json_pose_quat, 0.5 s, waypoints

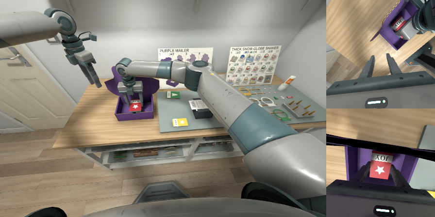R 638 126 861, -1 0 -100, -1 -100 0, 73. L 645 304 1036, 0 0 -100, -62 -79 0, 44. Base. Head -6 49. Camera 134 -5 1384, 65 -7 -76, -10 -100 0
{"right": {"position": [0.638, 0.126, 0.861], "rotation": [0.001, 1.000, -0.004, -0.003], "gripper": 0.073}, "left": {"position": [0.645, 0.304, 1.036], "rotation": [0.002, 0.945, -0.326, 0.000], "gripper": 0.044}, "base": [0.000, 0.000, 0.000], "head": [-0.098, 0.851]}

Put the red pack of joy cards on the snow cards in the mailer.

{"right": {"position": [0.640, 0.128, 0.828], "rotation": [-0.001, 1.000, -0.006, 0.001], "gripper": 0.088}, "left": {"rotation": [-0.001, 0.945, -0.328, 0.000]}, "base": [0.000, -0.001, 0.000], "head": [-0.095, 0.850]}
